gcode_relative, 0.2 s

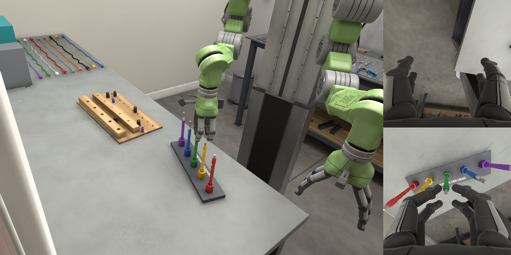R 421 -45 151, 0 0 -100, -67 -74 0, 19, tips 19 -17 147, 18 17 147, -18 17 147, -18 -18 146. L 452 377 178, 0 0 -100, 0 -100 0, 126, tips 18 74 147, 18 -74 147, -18 -74 147, -18 74 147. Base. Camera 1054 394 670, -67 -51 -54, -65 76 8

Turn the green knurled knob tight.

T1 G91 G1 X-2.6 Y-7.3 Z-0.5 A-0.1 B0.0 C25.4 S19.1
